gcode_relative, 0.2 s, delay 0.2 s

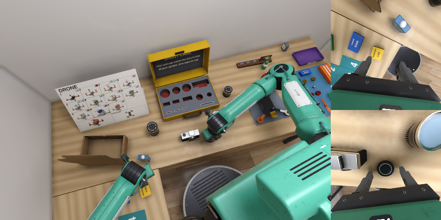R 374 -67 37, 0 0 -100, 0 -100 0, 74. L 343 337 151, 1 0 -100, 0 -100 0, 77. Base. Camera 189 226 1097, 39 -14 -91, -49 -87 -8

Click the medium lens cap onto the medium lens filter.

T1 G91 G1 X0.5 Y0.7 Z-10.7
